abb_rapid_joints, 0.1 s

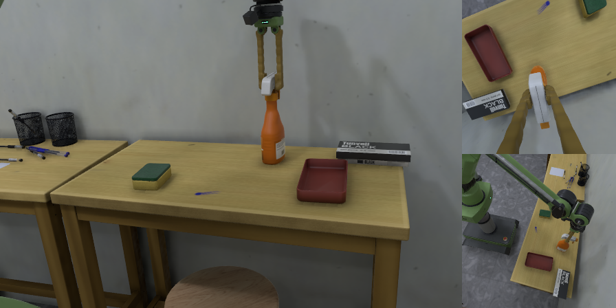R joints 18 38 111 0 89 -7, 843 -261 961, 0 0 -100, 19 98 0, 23. Torso joints 174. Camera -187 -456 1151, 90 27 -33, 27 -96 -7
MoveAbsJ [18.2,37.8,111.2,0.3,89.1,-7.2], vmax, fine, tool0;
g_MoveTo 23.0;
Set_torso [173.7];

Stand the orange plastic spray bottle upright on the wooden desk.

MoveAbsJ [18.2,37.8,111.2,0.3,89.2,-7.2], vmax, fine, tool0;
g_MoveTo 52.1;
